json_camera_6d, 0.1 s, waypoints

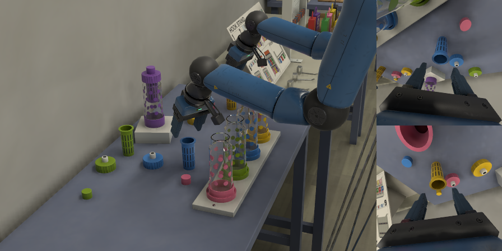R 143 -171 1858, -32 68 66, -64 36 -68, 62. L -5 7 1504, -20 63 75, -86 25 -44, 62. Base. Camera 793, -4 -90 -44
{"right": {"position": [0.143, -0.171, 1.858], "rotation": [0.699, 0.643, -0.314, -0.638, 0.362, -0.679], "gripper": 0.062}, "left": {"position": [-0.005, 0.007, 1.504], "rotation": [0.467, 0.738, -0.487, -0.861, 0.255, -0.440], "gripper": 0.062}, "base": [0.000, 0.000, 0.000]}

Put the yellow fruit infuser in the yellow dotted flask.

{"right": {"position": [0.144, -0.148, 1.869], "rotation": [0.702, 0.638, -0.315, -0.636, 0.363, -0.681], "gripper": 0.062}, "left": {"position": [-0.005, 0.007, 1.505], "rotation": [0.467, 0.737, -0.488, -0.861, 0.255, -0.440], "gripper": 0.062}, "base": [0.001, 0.001, 0.001]}
